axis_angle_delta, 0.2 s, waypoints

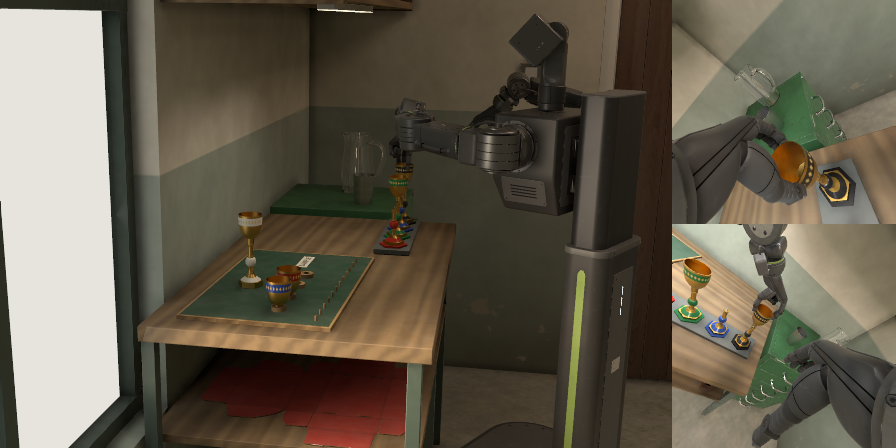R 441 -340 1029, 0 0 -100, 97 26 0, 81, tips 13 -10 103, 18 89 104, 3 90 105, -11 90 102, -24 88 86. L 617 -184 955, 0 0 -100, -80 60 0, 48, tips 13 -8 105, 20 -68 106, 5 -69 106, -8 -35 50, -18 -34 46. Base. Camera -925 1950 1394, 63 -74 -23, -76 -65 1

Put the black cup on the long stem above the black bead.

right position: 0.0 0.1 0.0; rotation: -0.16 0.44 -0.89 0.4; thumb: 0.0 0.0 0.0
left position: 0.0 0.0 -0.4; gripper: 3.3; thumb: 0.0 -0.7 0.0; index: 0.0 0.4 0.0; middle: 0.0 0.2 0.0; ring: 0.0 0.0 0.0; little: 0.0 0.0 0.0
base: 0.0 0.0 0.0
